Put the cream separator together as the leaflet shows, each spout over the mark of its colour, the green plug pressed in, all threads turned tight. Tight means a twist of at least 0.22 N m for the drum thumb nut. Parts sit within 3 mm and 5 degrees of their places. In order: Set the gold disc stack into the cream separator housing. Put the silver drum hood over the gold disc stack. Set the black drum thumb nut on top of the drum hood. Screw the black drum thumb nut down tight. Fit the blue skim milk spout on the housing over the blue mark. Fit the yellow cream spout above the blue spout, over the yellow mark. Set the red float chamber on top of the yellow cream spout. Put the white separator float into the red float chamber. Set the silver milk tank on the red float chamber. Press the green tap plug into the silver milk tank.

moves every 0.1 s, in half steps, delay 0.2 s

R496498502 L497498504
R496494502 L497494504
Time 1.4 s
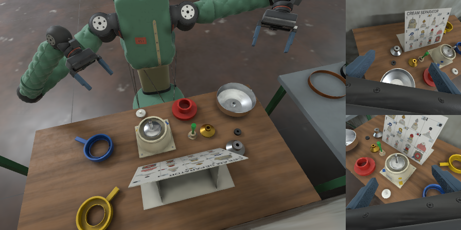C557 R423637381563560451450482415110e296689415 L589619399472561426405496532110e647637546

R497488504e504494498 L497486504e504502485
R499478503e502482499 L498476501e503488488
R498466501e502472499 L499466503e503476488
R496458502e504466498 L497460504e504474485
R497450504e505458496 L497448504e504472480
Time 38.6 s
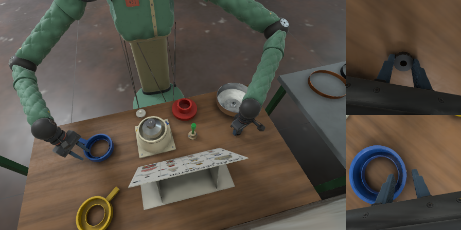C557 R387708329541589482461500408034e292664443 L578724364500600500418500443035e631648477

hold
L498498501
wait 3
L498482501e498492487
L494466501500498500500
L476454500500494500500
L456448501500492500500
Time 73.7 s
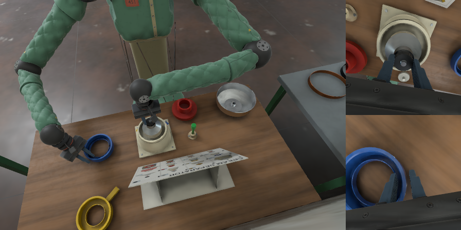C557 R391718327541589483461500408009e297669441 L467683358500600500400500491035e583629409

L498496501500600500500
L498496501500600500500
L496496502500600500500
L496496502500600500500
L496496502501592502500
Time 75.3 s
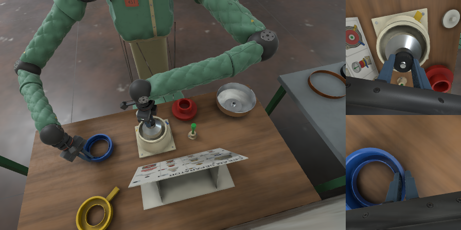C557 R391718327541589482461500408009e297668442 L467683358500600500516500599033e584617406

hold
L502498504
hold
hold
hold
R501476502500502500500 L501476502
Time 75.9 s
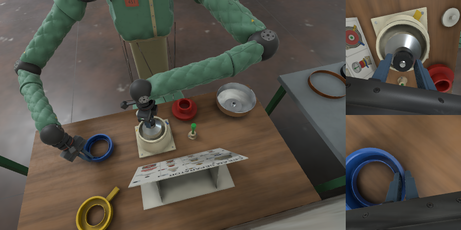C557 R391718327541589482461500408009e297668441 L467683358500600500518500598045e584617406

R504452503500508500500 L504460503500498500500
R510430506500520500500e504498489 L512464506501494502500e507484501
R516420510500530500500 L521480512500488504500
R525418515500536500500 L533498522499478507500
R528422518501538502500 L541512529500470509540
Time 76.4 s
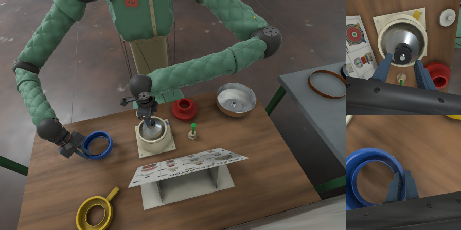C557 R393705328539589477448500415009e295666441 L469677359498600500513500599045e587614408

R534430519500538500500 L540518534501466511540
R536436520502536499500 L536518534501464511540
R537442522502538499500 L534518535499464512540
R538446524500538500500 L531516534499464512531
R541448525500538500500 L531516536498464510500
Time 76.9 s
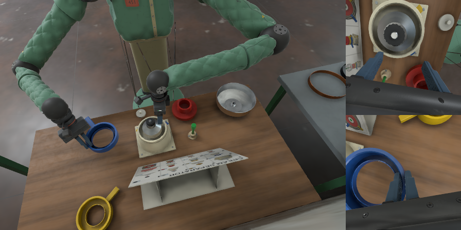C557 R401687333528590465421500439009e298667437 L479681367489599498481500598098e601620419

R541450527500538500500 L528514535496464511500
R542456529500536500500e554534465 L527514534494466510500
R542460529500538500500 L527512534495466509500
R546462531500538500500e558522455 L527512534495464509500
R548466531500536500500e541492443 L526512532494464510500
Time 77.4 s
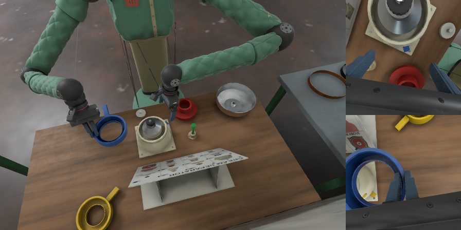C557 R412674340513589457404501471009e309674430 L487686377482598489449500586110e613627433

R549466532500538500500e535470433 L525512535494464510500
R549470534502538499500e535464433 L527510534493464508500
R553474537502538499500e542464429 L528512535492464506500
R554478539502536499500e547468431 L526512536490466507500
R554482539500536500500e552470433 L526512536490466507500
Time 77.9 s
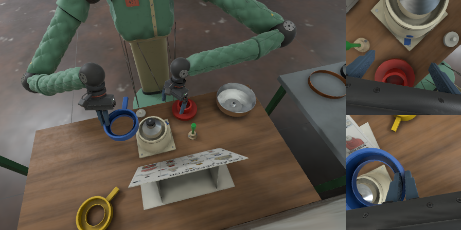C557 R426667349497589455400500507009e319667413 L494690385480595476423500563110e621632446

R558486539500538500500e554456428 L526512536492464506500
R556492538502534499500e540428426 L523510534493468503500
R549496534502530499500e527406425 L522508532492472502500
R548502537501530497500e532400427 L521510534490472502500
R557510541501532497500e550404428 L525512539490468502500
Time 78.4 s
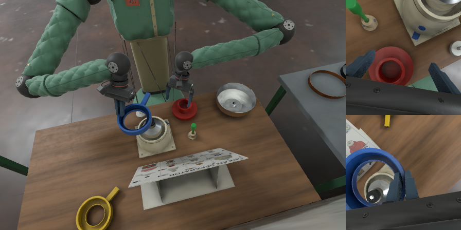C557 R440665359482589458408500539009e330650394 L501693394485592463407500537110e627638458

R557516541502532499500e560420436 L529514544490466502500
R544520532502524499500e554458459 L529514544490468502500
R528532522501516497500e534480477 L524516537492474502500
R510550511e514474487 L513518523496482500500
R500558504e499462489 L505516506497490499500
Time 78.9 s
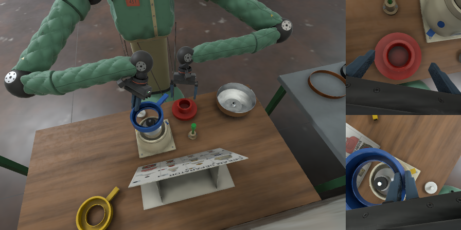C557 R453671367472589464421500561009e343633380 L508698405495588452400499508110e630644469

R496552502e500466491 L500510500
R498538501e504480494
R501516502e505490496
hold
hold
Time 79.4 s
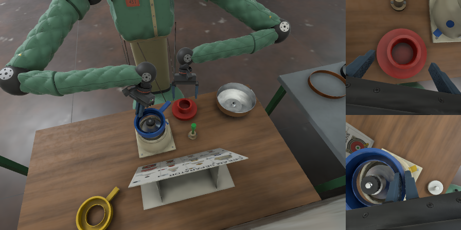C557 R453683367472589464421500561009e344625378 L509701406498587451400499504110e630646471

hold
hold
hold
R496498502 L496498500
hold
hold
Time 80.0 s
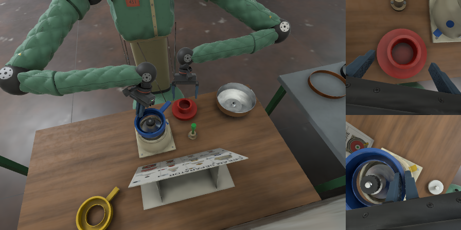C557 R453683368473589464421500561009e343625378 L509701405498587451400499504110e630646470

R498502501e504496498
R500510500e506486495
R501520502e507480492
R499526503e506492495
R498526501e504508500
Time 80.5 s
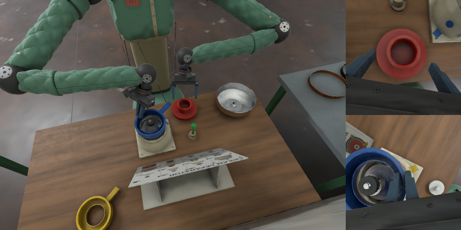C557 R453686368473589464421500561009e344622377 L509701405498587451400499504110e630646470

R496526502e504514503 L496496502
R496522502
R499516503
R499508503
hold
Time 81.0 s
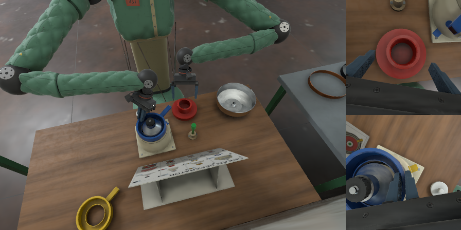C557 R453693367473589464421500561009e345625377 L509700405498587451400499504110e630646470

hold
R496500502500500500511
hold
hold
hold
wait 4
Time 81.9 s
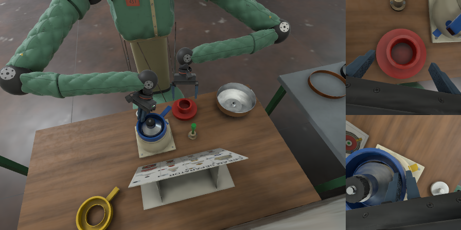C557 R453694368473589464421500561020e344625377 L509701405498587451400499504110e629646470

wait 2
R504480509
R509464514
R507458514
R497462512e504460489
R474472497e484438494
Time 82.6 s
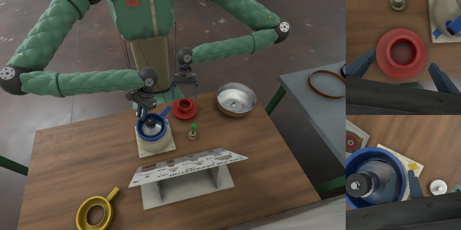C557 R455689369473589464421500561020e346623376 L509700405498587451400499504110e630646470

R449482476498500501515e454454511
R431492453e439474525
R424498438498498501500e437482530
R426500427496498502500e443484529
R431502420496498502500e447486527
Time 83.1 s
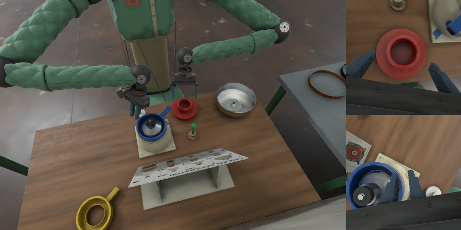C557 R444684363472589463421501561035e333612380 L509700405498587451400499504110e629646470

R436504417497496504500e457486522
R440506416495496504500
R444506414495498503500
R447508412495498503500
R452512412e494500505
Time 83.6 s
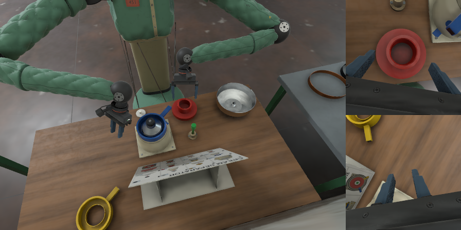C557 R426686339471587460419500559035e321608387 L509700405498587451400499504110e630646470

R453514410495498503500e498498501
R454516407495496503500e502504499
R457518410495496503500e507510497
R457520410495498503500e515508490
R460526411496498502500e519514489
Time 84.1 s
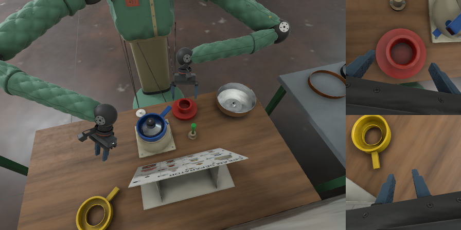C557 R413691314470585456418500557035e319608388 L509700405498587451400499504110e630646470

R463530412496496502500e524520486
R464534415495496503500e530522484
R466544423e533528482
R471544434496498502500e537528480
R480538452e531526485
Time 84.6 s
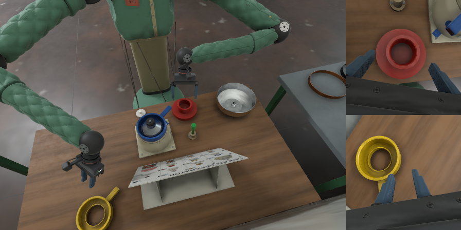C557 R402700289469583453416500555035e323612386 L509700405498587451400499504110e630646470

R487530473e527522487
R494518492
hold
hold
hold
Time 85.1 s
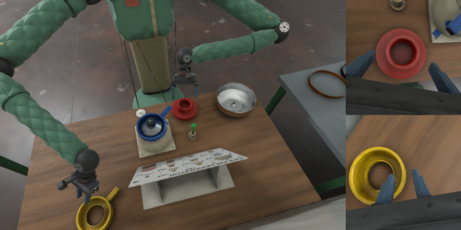C557 R397709279469582452416500554035e326615384 L509700405498587451400499504110e630646470

hold
hold
R503496501
R504496503
hold
hold
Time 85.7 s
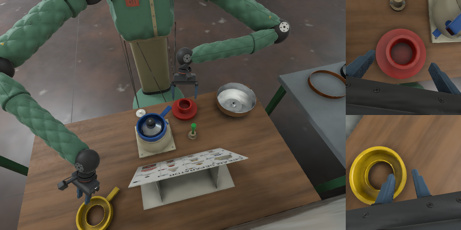C557 R398709280469582452416500554035e327615384 L509700405498587451400499504110e630646470

hold
R495508494
R490520487
R488528484
R487532482
R489526485
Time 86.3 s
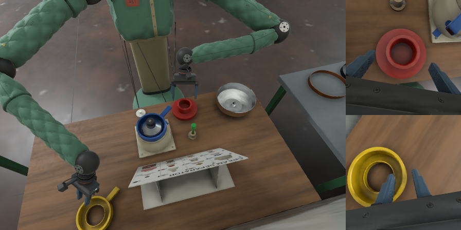C557 R397712278469582452416500554035e328617384 L509700405498587451400499504110e630646470

R493516490
R496506495
hold
hold
R501496502498500501465
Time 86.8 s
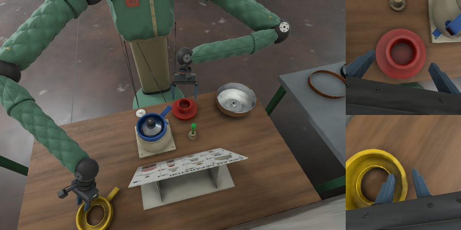C557 R394718274469582452416500554035e330620383 L509700405498587451400499504110e630646470

hold
hold
hold
hold
hold
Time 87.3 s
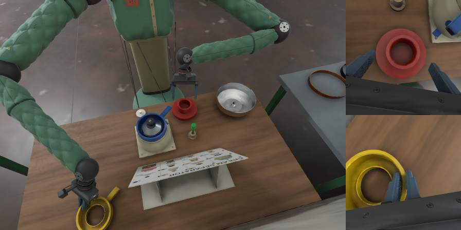C557 R394718274469581451416500554009e330620383 L509700405498587451400499504110e630646470

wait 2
R500480504499498498500
R502462510499494498500
R511446523500486500500e483476506
R522436541500476500500e472466511
R527434553500470500500e464464517
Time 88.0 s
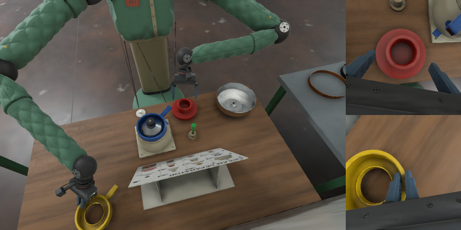C557 R395711276472581449413500549009e326616385 L509700405498587451400499504110e630646470

R532438558502466499500
R535440559502462499500
R533444555499464498500
R535448554499464498500
R536452554500464500500
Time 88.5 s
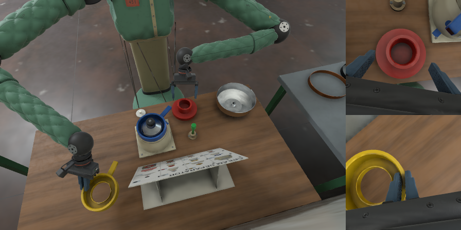C557 R404695291489581443402500519009e312607392 L509700405498587451400499504110e630646470

R537452555500462500500e477478517
R538452553500462500500e484474512
R540456552502464499500
R540460552502464499500
R543456553499462498500
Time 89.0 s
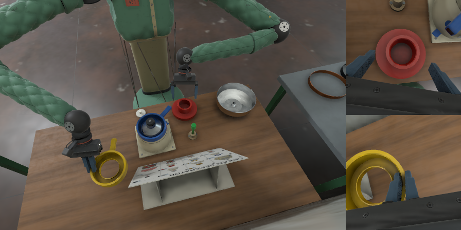C557 R414683306509582443401500484009e305600398 L509701406498587451400499504110e630647470

R543460553499464498500
R545462554502464499500e498480501
R546464551502464499500e501480497
R551466551500464500500e505482496 Le501496497
R553468552500462500500e509484491 Le500500496
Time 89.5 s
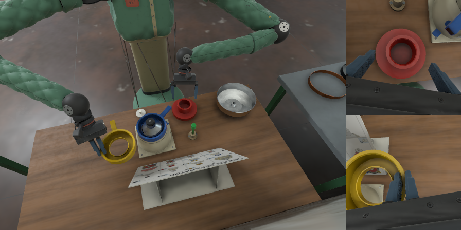C557 R425673320528582450413500451009e301595402 L509700405498587451400499504110e630646470

R557468550500462500500e514482487
R560472551502464499500e520486482
R567478552501464497500e528490476
R572484550499464498500e536490468
R580492544500464500500e549494459
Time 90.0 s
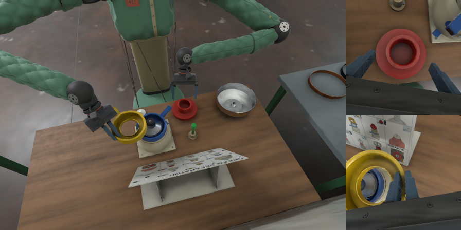C557 R441666334544582462435500424009e303590400 L509700405498587451400499504110e630646470

R584500538502466499500e561498451
R574518525502470499500e556510454
R559518512500476500500e554512459
R533538509500488500500e535522472
R510550506499496498500e519534484
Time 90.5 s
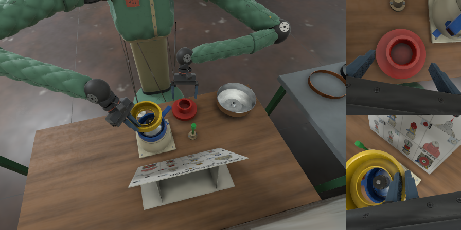C557 R461668341553582477460500408009e316589390 L509700405498587451400499504110e630645470

R499540503e513524490 Le499496494
R497538504
R499524503
hold
hold
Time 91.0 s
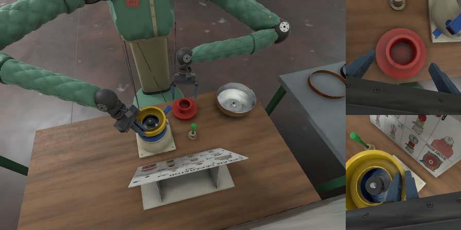C557 R463680342554581478462500408009e318595388 L509700405498587451400499504110e630645470

hold
R497504504 L500514496
R497510504 L498532487
R499518503 L497542479
R501520502 L497544475
R499518503 L499538479
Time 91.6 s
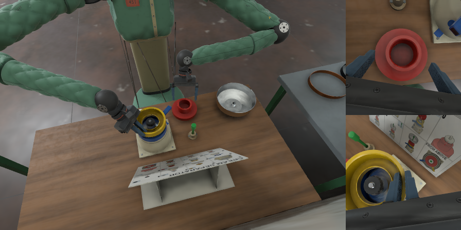C557 R463682342554581478462500408009e318597388 L509705403498587451400499504110e628648470

R499512503 L500526487
R499506503 L499512494
hold
hold
L499498503500500500460
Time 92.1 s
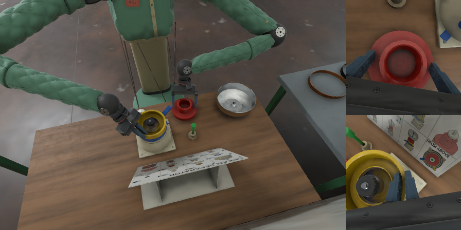C557 R463686342554581478462500408009e319599388 L509713399498587451400499504110e627651469

L499498503500500500460
L499496503499500498460
L499496503499500498460
L498498501500500500460
L500498500500500500490
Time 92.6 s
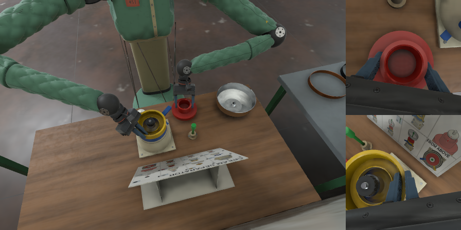C557 R463686342554581478462500408009e319599388 L508713399498587451400500504079e627651469

L501498502500500500490
L499498503500500500490
hold
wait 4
R499498503500500500513
hold
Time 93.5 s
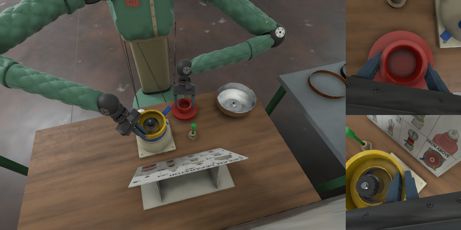C557 R463686342554581478462500408009e319599388 L508713399498587451400500504079e627651469

hold
hold
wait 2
R490482507 L501478502e502484490
R479464512 L503454501500502500500
R472456516 L509428500500504500500
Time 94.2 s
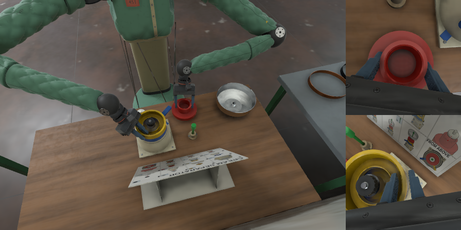C557 R462685342554581478462500408022e318598388 L508712399498587451400500504079e627650469

R470462521501502502500 L518412500500504500500
R466468536502506504500e475482518 L522398494500506500500e523440498
R462480551503512505528e471488523 L517398490500508500500e521438492
R456488570505520506500e467500529 L504400480500506500500e507450477
R450494586506526508500e464506532 L484402472500506500500e493460457
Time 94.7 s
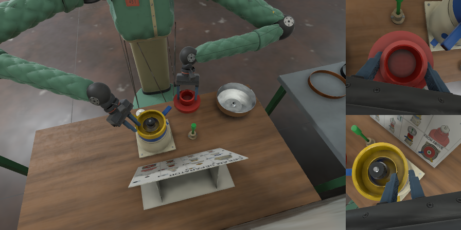C557 R453676350551583476457500410022e308593395 L513688397495587451400500509079e633636469

R448504596507528510500e469510528 L466408461499508498500e478468435
R453514597508530512500e479516521 L449418453500508500500e464478420
R461526596508530512500e491524509 L439432447500508500500e454484411
R470536596510530511500e504530498 L433444443498508501500e447490412
R483550594511532510500e519540484 L427460439498508501500e437496410
